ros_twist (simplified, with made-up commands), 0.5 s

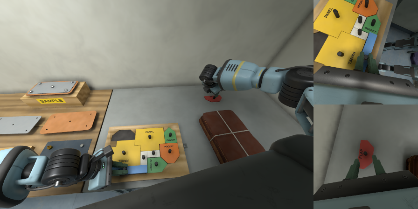R 598 -502 69, 10 -56 -82, -98 -18 1, 38. L 305 83 46, -1 -59 -81, -100 1 0, 13. Base. Head -14 48. Camera 176 -19 542, 65 -16 -74, -24 -97 0

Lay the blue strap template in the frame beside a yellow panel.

right_twist: {linear: {x: 0.000, y: 0.000, z: 0.000}, angular: {x: 0.00, y: 0.00, z: 0.00}}
right_gripper: {position: 0.038}
left_twist: {linear: {x: 0.001, y: 0.000, z: -0.016}, angular: {x: 0.00, y: 0.00, z: 0.00}}
left_gripper: {position: 0.000}
cmd_vel: {linear: {x: 0.000, y: 0.000}, angular: {z: 0.000}}
head: {pan: 0.00, tilt: 0.00}
